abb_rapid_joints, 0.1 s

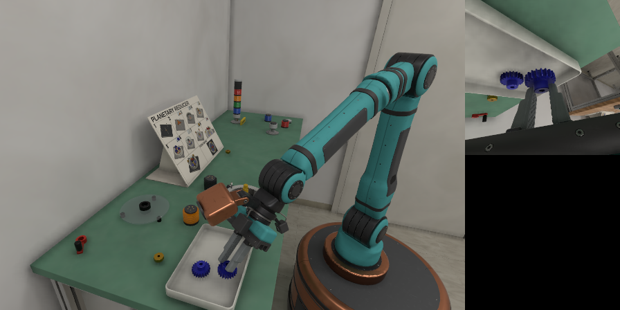R joints -57 -1 119 -1 22 2, 433 578 69, 36 54 -76, -84 55 0, 20. Camera 281 969 537, 32 -85 -42, -93 -37 4
MoveAbsJ [-57.4,-1.1,118.6,-1.4,22.1,1.7], vmax, fine, tool0;
g_MoveTo 20.2;

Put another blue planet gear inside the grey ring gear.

MoveAbsJ [-56.3,-2.4,119.0,0.4,23.1,-0.7], vmax, fine, tool0;
g_MoveTo 0.3;
